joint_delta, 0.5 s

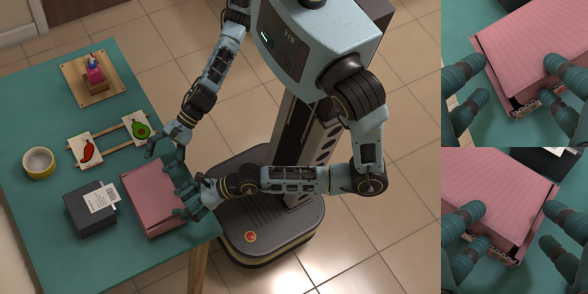R joints -14 13 -36 105 -26 -37 109, 436 -43 93, 77 25 -58, 44 -87 21, 48, tips 19 -32 131, 19 32 131, -19 31 131, -19 -32 131. L joints -15 25 -28 108 -2 -30 94, 444 109 91, 74 -33 -59, -53 -82 -21, 48, tips 19 32 131, 19 -32 131, -19 -32 131, -19 32 131. Torso joints 851. Base. Camera 757 658 1574, -30 -39 -87, -86 51 7

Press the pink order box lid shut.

R568453523513670259466501t500500500i500500500m500500500r500500500 L586476496514612235536501t500500500i500500501m500500500 B500500500
